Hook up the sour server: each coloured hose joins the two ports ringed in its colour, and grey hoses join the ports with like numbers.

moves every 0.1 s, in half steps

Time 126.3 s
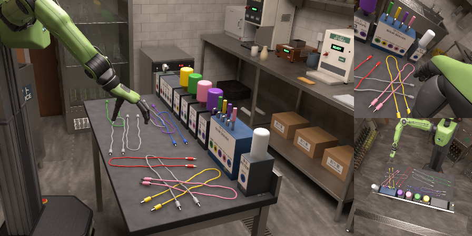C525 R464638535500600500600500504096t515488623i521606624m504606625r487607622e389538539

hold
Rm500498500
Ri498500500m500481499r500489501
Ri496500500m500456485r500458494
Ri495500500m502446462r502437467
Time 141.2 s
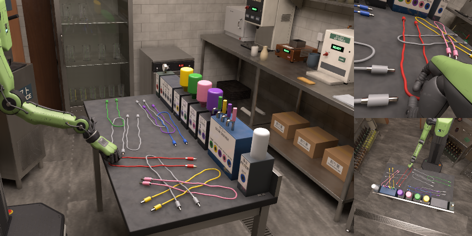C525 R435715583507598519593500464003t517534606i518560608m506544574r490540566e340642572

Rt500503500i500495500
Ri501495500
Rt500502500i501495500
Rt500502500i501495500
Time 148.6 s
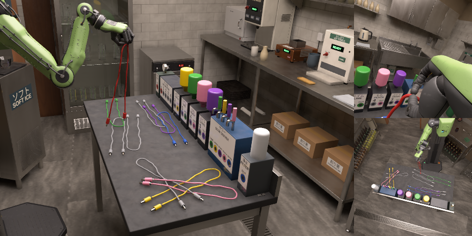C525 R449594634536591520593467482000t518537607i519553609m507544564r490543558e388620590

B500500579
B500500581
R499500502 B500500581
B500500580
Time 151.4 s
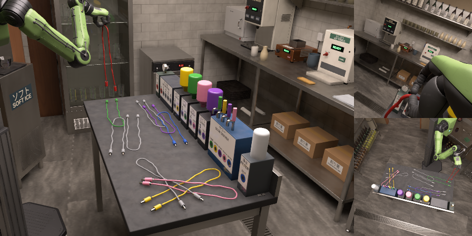C525 R404594736515591538582467546000t518537607i519553609m507544564r490543558e384620666

hold
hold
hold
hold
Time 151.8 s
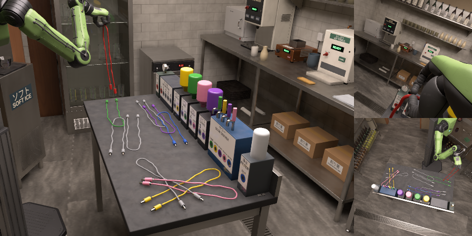C525 R404594736515591538582467546000t518537607i519553609m507544564r490543558e384620666

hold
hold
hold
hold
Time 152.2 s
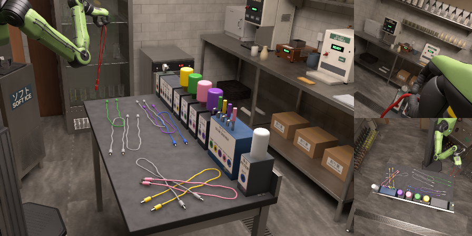C525 R404594736515591538582467546000t518537607i519553609m507544564r490543558e384620666

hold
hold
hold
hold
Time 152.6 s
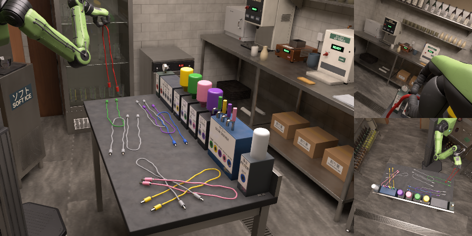C525 R404594736515591538582467546000t518537607i519553609m507544564r490543558e384620666

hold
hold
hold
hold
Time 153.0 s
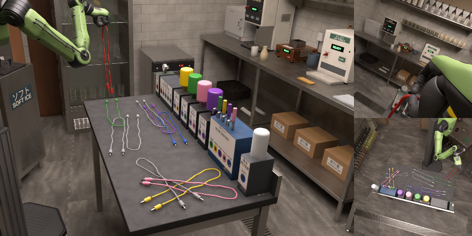C525 R404594736515591538582467546000t518537607i519553609m507544564r490543558e384620666

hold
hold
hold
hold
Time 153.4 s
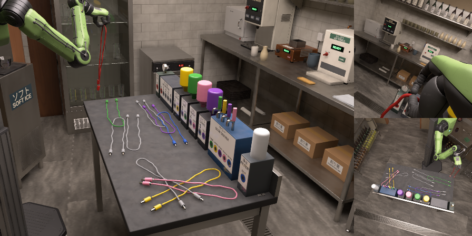C525 R404594736515591538582467546000t518537607i519553609m507544564r490543558e384620666

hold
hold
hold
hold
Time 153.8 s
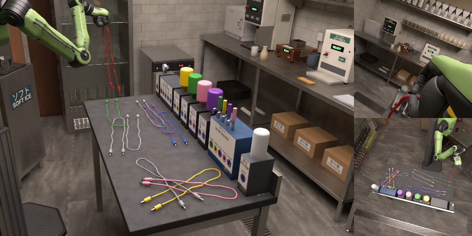C525 R404594736515591538582467546000t518537607i519553609m507544564r490543558e384620666

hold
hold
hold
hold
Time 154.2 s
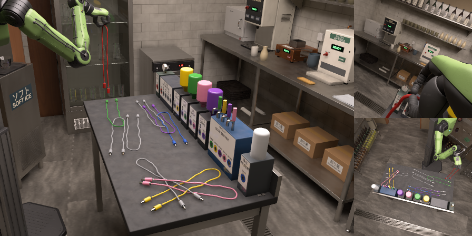C525 R404594736515591538582467546000t518537607i519553609m507544564r490543558e384620666

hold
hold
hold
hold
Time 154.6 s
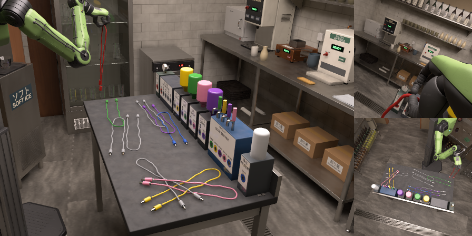C525 R404594736515591538582467546000t518537607i519553609m507544564r490543558e384620666

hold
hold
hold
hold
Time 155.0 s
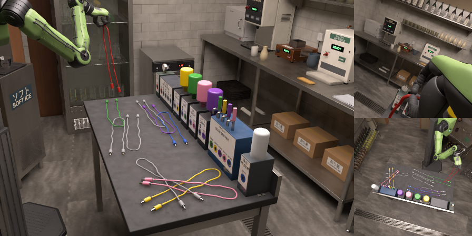C525 R404594736515591538582467546000t518537607i519553609m507544564r490543558e384620666

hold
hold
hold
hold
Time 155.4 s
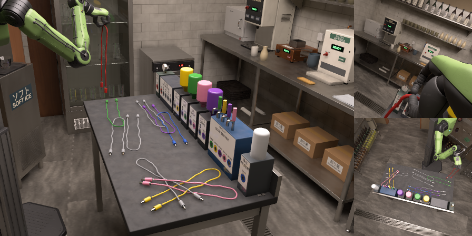C525 R404594736515591538582467546000t518537607i519553609m507544564r490543558e384620666

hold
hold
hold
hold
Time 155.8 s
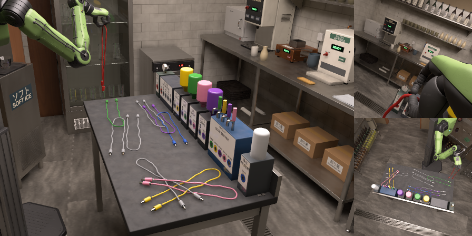C525 R404594736515591538582467546000t518537607i519553609m507544564r490543558e384620666

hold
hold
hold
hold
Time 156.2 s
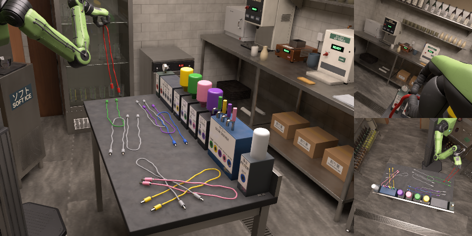C525 R404594736515591538582467546000t518537607i519553609m507544564r490543558e384620666

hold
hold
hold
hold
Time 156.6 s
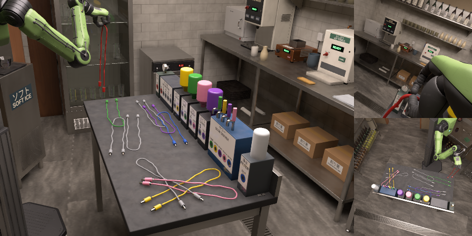C525 R404594736515591538582467546000t518537607i519553609m507544564r490543558e384620666

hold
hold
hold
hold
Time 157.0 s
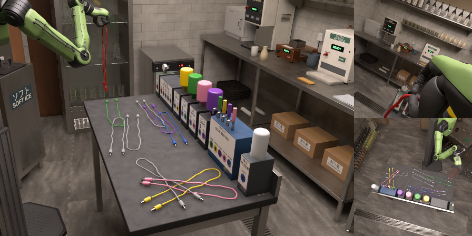C525 R404594736515591538582467546000t518537607i519553609m507544564r490543558e384620666

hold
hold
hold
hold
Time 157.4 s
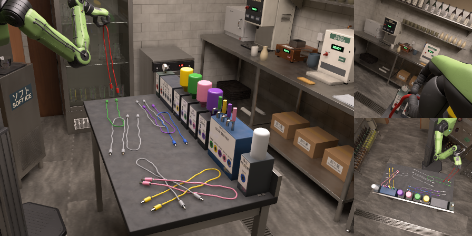C525 R404594736515591538582467546000t518537607i519553609m507544564r490543558e384620666

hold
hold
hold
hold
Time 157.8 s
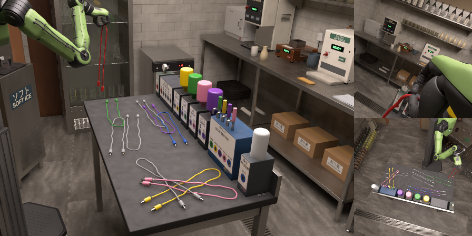C525 R404594736515591538582467546000t518537607i519553609m507544564r490543558e384620666

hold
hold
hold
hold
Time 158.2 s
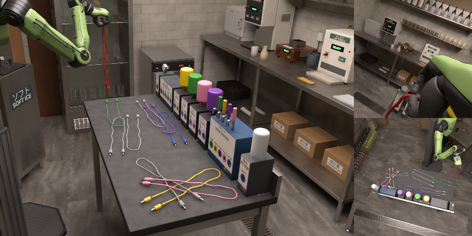C525 R404594736515591538582467546000t518537607i519553609m507544564r490543558e384620666

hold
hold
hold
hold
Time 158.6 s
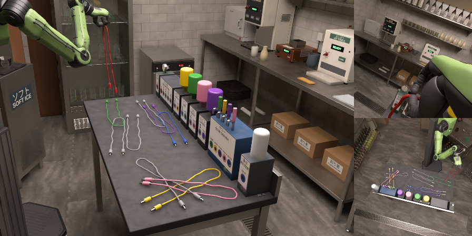C525 R404594736515591538582467546000t518537607i519553609m507544564r490543558e384620666

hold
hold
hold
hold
